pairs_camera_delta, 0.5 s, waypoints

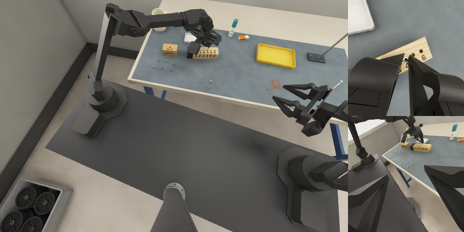R 358 -75 482, -63 -47 62, 75 -58 32, 66. L 182 -373 774, 33 12 94, 76 55 -34, 9. Camera 630, 0 -40 -92

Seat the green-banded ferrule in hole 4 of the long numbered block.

R: position x=+0 y=-1 z=-1 rotation rx=+0.0 ry=+0.2 rz=-0.1 | L: position x=+0 y=+2 z=+3 rotation rx=+0.2 ry=+0.0 rz=+0.3 grip=-9
